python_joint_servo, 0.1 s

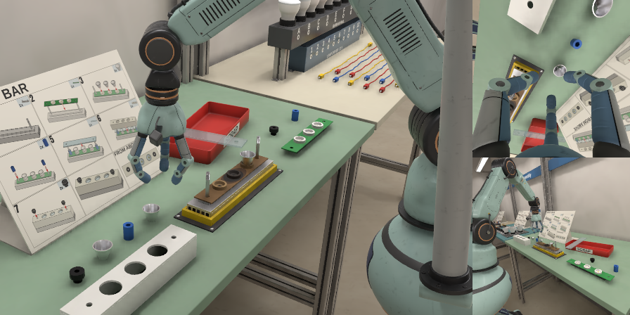R joints -28 23 97 -6 52 31, 436 232 119, 1 0 -100, 100 -1 1, 47, tips 0 -32 146, 27 16 146, -27 16 146. Torso joints 256. Base. Camera -145 1024 647, 42 -79 -45, -87 -49 5
arm.servo_j([-0.486, 0.397, 1.697, -0.097, 0.908, 0.548])
arm.gripper.move(0.047)
arm.move_thumb(0.000, -0.032, 0.146)
arm.move_index(0.027, 0.016, 0.146)
arm.move_middle(-0.027, 0.016, 0.146)
torso.move(0.256)
base.move(0.000, 0.000, 0.000)

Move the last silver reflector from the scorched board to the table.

arm.servo_j([-0.393, 0.305, 1.821, -0.083, 0.872, 0.452])
arm.move_thumb(0.000, -0.032, 0.147)
arm.move_index(0.028, 0.016, 0.146)
arm.move_middle(-0.027, 0.016, 0.147)
